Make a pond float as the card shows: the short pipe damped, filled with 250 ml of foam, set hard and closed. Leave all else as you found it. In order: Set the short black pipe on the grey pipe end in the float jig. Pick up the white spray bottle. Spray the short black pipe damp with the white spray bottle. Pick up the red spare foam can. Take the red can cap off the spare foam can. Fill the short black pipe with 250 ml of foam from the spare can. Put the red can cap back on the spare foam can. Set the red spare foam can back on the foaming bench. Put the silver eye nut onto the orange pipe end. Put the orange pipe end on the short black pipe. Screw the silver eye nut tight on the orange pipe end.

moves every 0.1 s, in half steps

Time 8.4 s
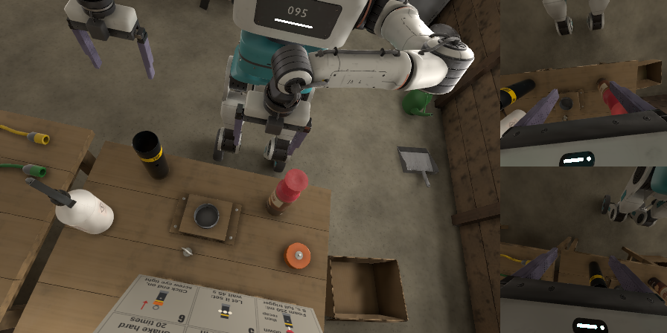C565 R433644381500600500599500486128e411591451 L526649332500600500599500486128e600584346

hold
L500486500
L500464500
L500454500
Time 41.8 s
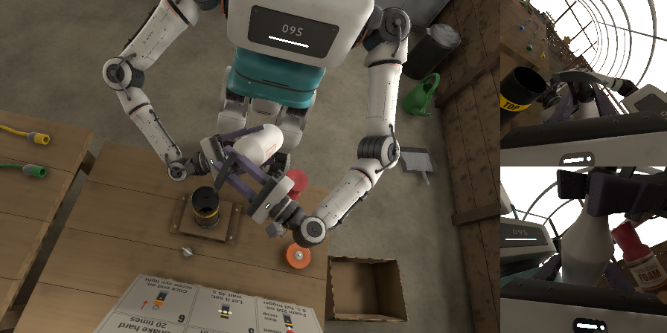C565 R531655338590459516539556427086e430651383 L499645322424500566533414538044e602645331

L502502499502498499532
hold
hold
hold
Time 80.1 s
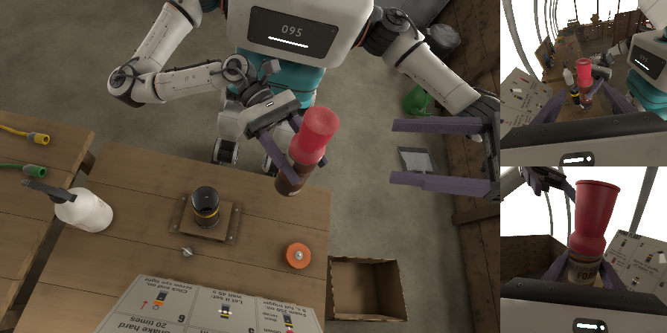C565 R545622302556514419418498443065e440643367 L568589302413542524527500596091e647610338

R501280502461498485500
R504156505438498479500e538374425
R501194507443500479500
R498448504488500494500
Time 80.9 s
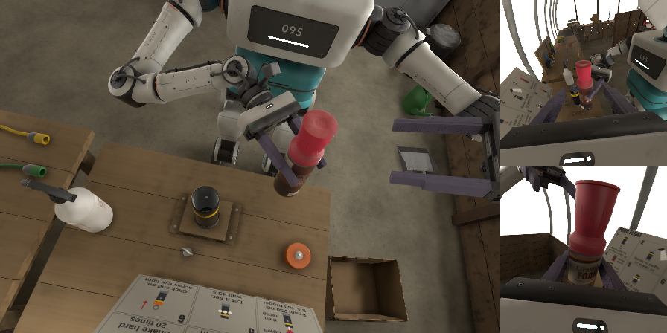C565 R545627302556518419418499443065e440644367 L568589302413542524527500596091e647610338

R501570507
hold
hold
L475512507
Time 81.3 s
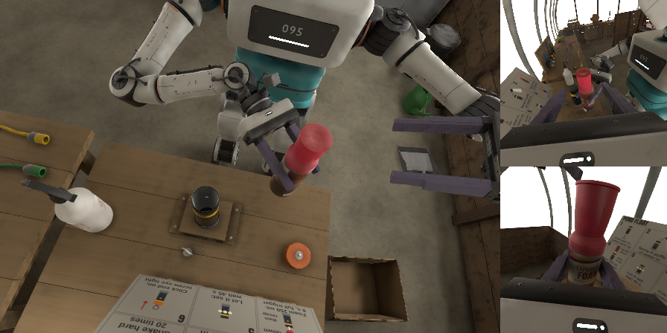C565 R545630303555521419418499443065e439645368 L568589302412542524527500596091e647610338

L447526516
L428534521
L419538523e491522495
L416540525e491516495
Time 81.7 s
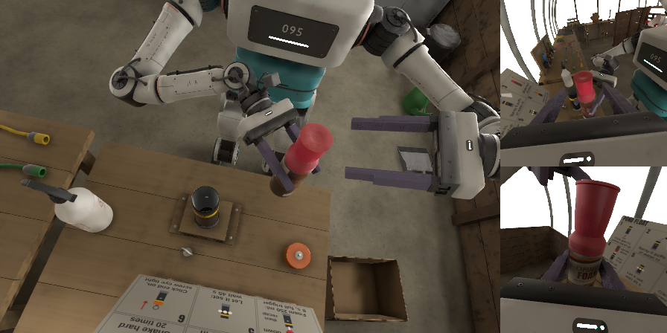C565 R545630303555521419417499444065e439645368 L551597306413542524527500596091e646615337

L416540525e485516491
L425536520e477522487
L438530518e477518487
L453522514
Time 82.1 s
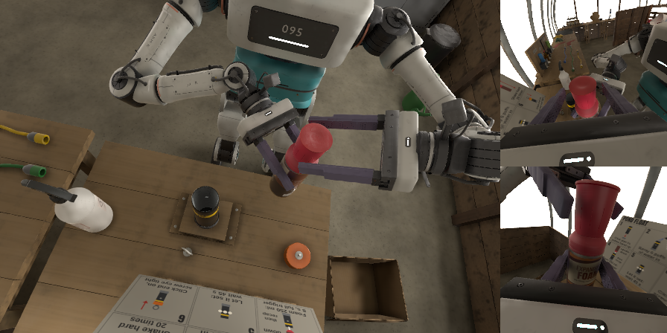C565 R545630303555521419417499444065e439646368 L536605311413542524527500596091e641619335

L467516510
L484506505
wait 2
L500500500500500500460
L500500500500500500460
L501500502500500500460
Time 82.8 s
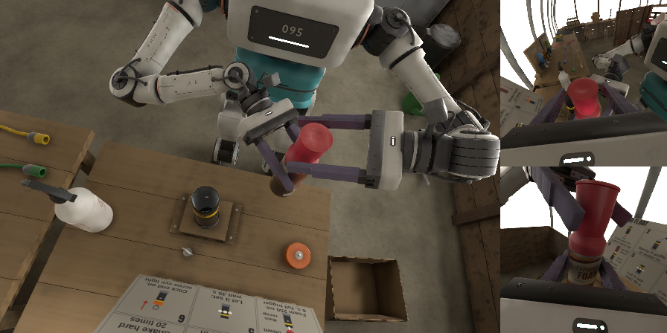C565 R545630303555521419418499443065e439646368 L532606312413542524527500596091e640620334

hold
hold
L500500500500500500460
L500500500500500500460
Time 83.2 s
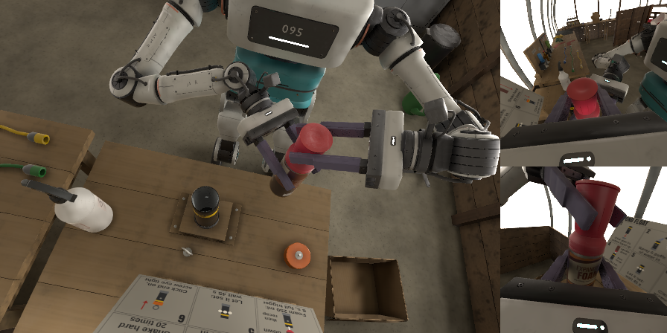C565 R545630303555521419418499443065e439646368 L532606312413542524527500596054e640620334

L500500500500500500490
L500500500500500500490
L500500500500500500490
L500496500
L500484500
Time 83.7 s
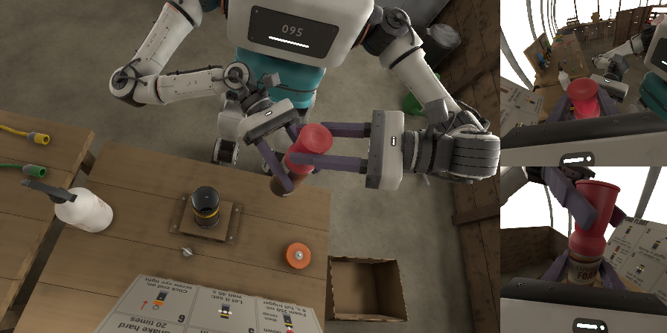C565 R545630303555521419417500444065e439645368 L532606312413542524527500596053e640620334

L500468500
L500456500
L500446500
L501452502
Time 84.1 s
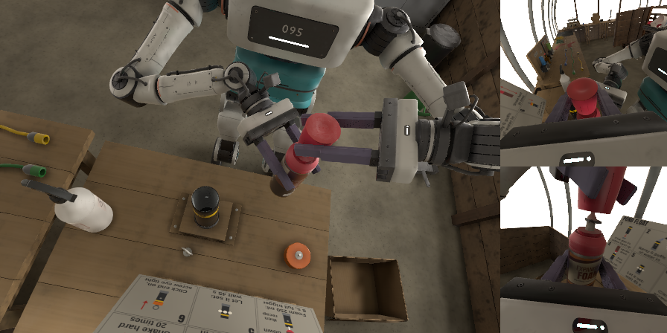C565 R545630303555521419418499443065e439646368 L532597312413542524527500596053e638616333

L506446501
L529452492
L556466484
L574480481
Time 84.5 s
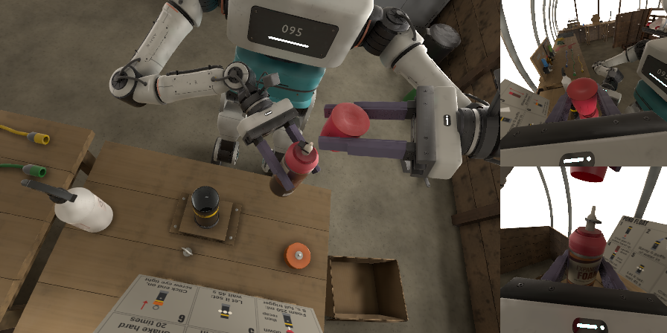C565 R545630303555521419418499443065e439646368 L541587309412542524527500596053e638610332

L574490481
L559498485
L540500489
L521500494
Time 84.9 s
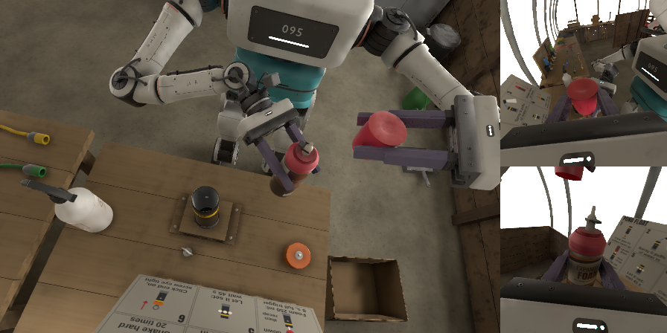C565 R545630303555521419418499443065e439646368 L553587306412542524527500596053e642610335

hold
hold
hold
hold
R493496501504500492500
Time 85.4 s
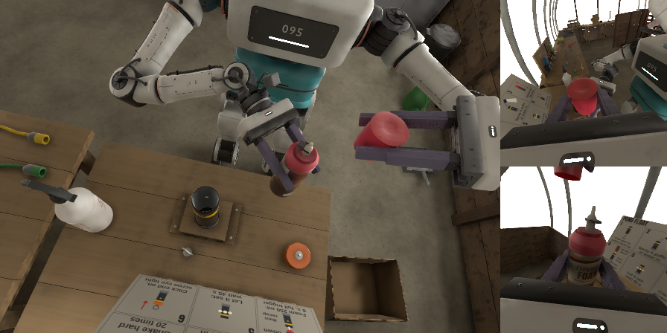C565 R545630303555521419418500443065e439646368 L553587306413542524527500596053e642610335

R487492500506500482500
R482492499508500474500
R477490500509502470500
R477492500511502469500
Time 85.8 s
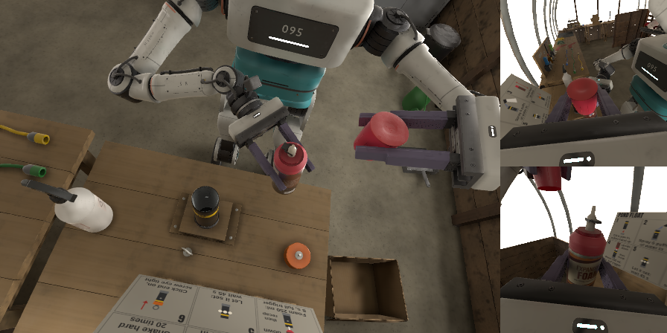C565 R540629302559515420419521445065e436649374 L553587306413542524527500596053e642610335

R480492500513500467500
R480492500511500466500
R480492500511500466500
R483494501513500467500
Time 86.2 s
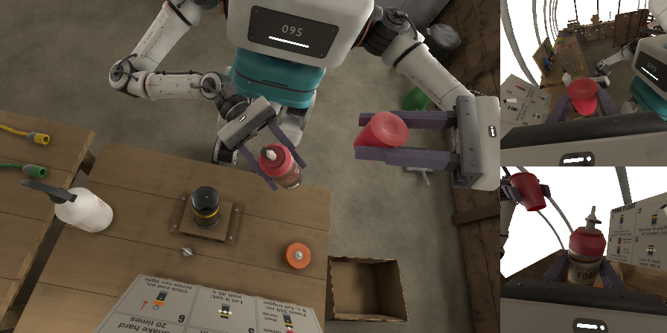C565 R536627302562506422429547448065e433655383 L553587306413542524527500596053e642610335

R483494501513500467500
R483494501513500467500
R483496501513500467500
R484496499513500467500
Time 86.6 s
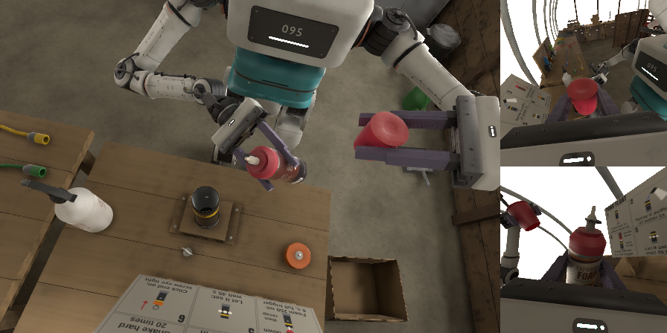C565 R532627302563499422444568453065e433660390 L553587306413542524527500596053e642610335

R484496499513500467500
R486494501513500467500
R484496502513498467500
R483496501513498467500
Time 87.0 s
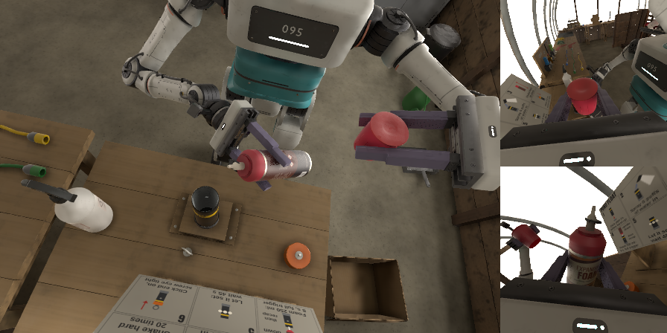C565 R528626302562490422463584460065e435666397 L553587306413542524527500596053e642610335

R482496499513500467500e519526531
R484494499514500466500e523528530
R484494499514498466500e521524527
R482496499513498467500e518522526
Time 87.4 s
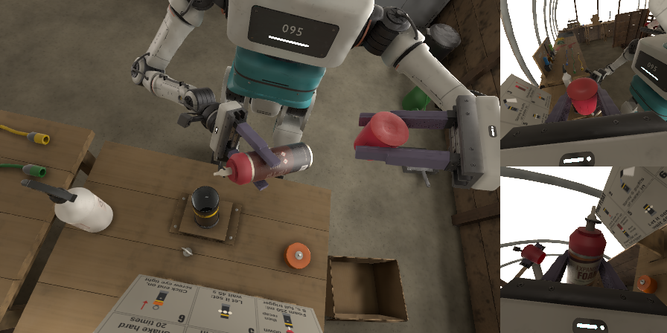C565 R524626302560483422487594470065e439671404 L553587306413542524527500596053e642610335

R482496499513498467500e520520525
R482494499513498467500e521520524
R482494499513498467500e522518521
R480494498514498466500e522518521
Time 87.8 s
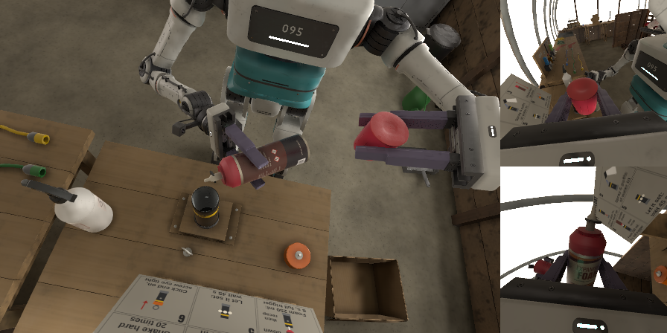C565 R520625302556476421512597479065e443675409 L553587306413542524527500596053e642610335

R479494499514498466500e523518520
R479492499513498467500e523516520
R478494497513498467500e525516519
R478492497513498467500
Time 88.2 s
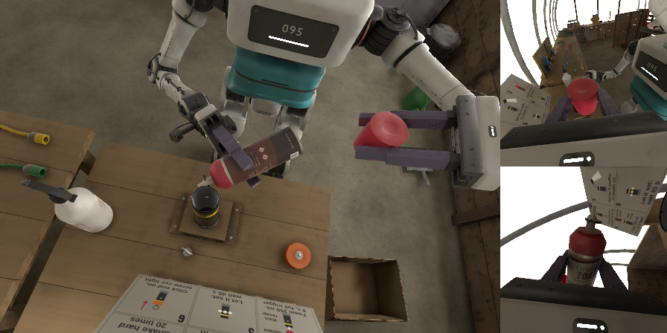C565 R515624301550471419537592489065e447678414 L553587306413542524527500596053e642610335

R478494497513498467500
R478492497513498467500
R476492496513498467500
R478492497511498466500
